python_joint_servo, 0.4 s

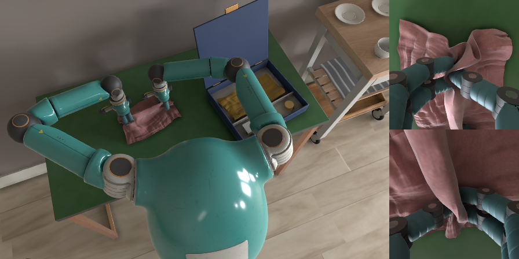R joints 106 23 -79 81 85 -84 66, 475 75 15, 1 -1 -100, 97 25 0, 0, tips 0 -6 142, 12 10 142, -12 11 142. L joints 102 83 -81 126 -86 77 82, 410 236 72, -1 -1 -100, 96 27 -1, 0, tips 0 3 142, 12 -9 145, -12 -8 144. Torso joints 413. Base. Camera -230 57 1151, 44 -7 -90, -20 -98 -2
right.servo_j([1.855, 0.402, -1.381, 1.417, 1.486, -1.466, 1.156])
right.gripper.move(0.000)
right.move_thumb(0.000, -0.006, 0.142)
right.move_index(0.012, 0.010, 0.142)
right.move_middle(-0.012, 0.011, 0.142)
left.servo_j([1.786, 1.442, -1.419, 2.197, -1.500, 1.352, 1.425])
left.gripper.move(0.000)
left.move_thumb(0.000, 0.003, 0.142)
left.move_index(0.012, -0.009, 0.145)
left.move_middle(-0.012, -0.008, 0.144)
torso.move(0.413)
base.move(0.000, 0.000, 0.000)

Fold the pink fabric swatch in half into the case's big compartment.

right.servo_j([1.868, 0.407, -1.370, 1.422, 1.497, -1.481, 1.158])
right.move_thumb(0.000, -0.004, 0.141)
right.move_index(0.012, 0.010, 0.144)
right.move_middle(-0.012, 0.011, 0.144)
left.move_thumb(0.000, -0.019, 0.128)
left.move_index(0.012, 0.010, 0.135)
left.move_middle(-0.012, 0.010, 0.136)
